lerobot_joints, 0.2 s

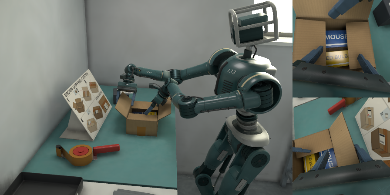R joints 58 27 -33 60 -103 86 -61, 623 -196 141, 17 59 -79, 96 -26 1, 80. L joints 74 -8 -90 81 -138 75 69, 474 -181 109, 51 -24 -83, -42 -91 1, 110. Torso joints 452. Base. Camera 641 1219 816, -9 -91 -41, -100 9 3
{"right_j1.pos": 57.7, "right_j2.pos": 27.3, "right_j3.pos": -32.8, "right_j4.pos": 59.6, "right_j5.pos": -103.2, "right_j6.pos": 86.0, "right_j7.pos": -60.6, "right_grip.pos": 73, "left_j1.pos": 73.7, "left_j2.pos": -7.6, "left_j3.pos": -90.4, "left_j4.pos": 81.0, "left_j5.pos": -137.8, "left_j6.pos": 74.7, "left_j7.pos": 68.6, "left_grip.pos": 100, "t1.pos": 451.5, "forward.pos": 0.0, "left.pos": 0.0, "turn_left.pos": 0.0}

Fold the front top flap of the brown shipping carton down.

{"right_j1.pos": 55.0, "right_j2.pos": 31.1, "right_j3.pos": -31.3, "right_j4.pos": 68.7, "right_j5.pos": -101.1, "right_j6.pos": 88.2, "right_j7.pos": -55.6, "right_grip.pos": 67, "left_j1.pos": 73.6, "left_j2.pos": -7.6, "left_j3.pos": -90.5, "left_j4.pos": 80.6, "left_j5.pos": -137.7, "left_j6.pos": 74.6, "left_j7.pos": 68.4, "left_grip.pos": 100, "t1.pos": 451.2, "forward.pos": 0.0, "left.pos": 0.0, "turn_left.pos": 0.0}
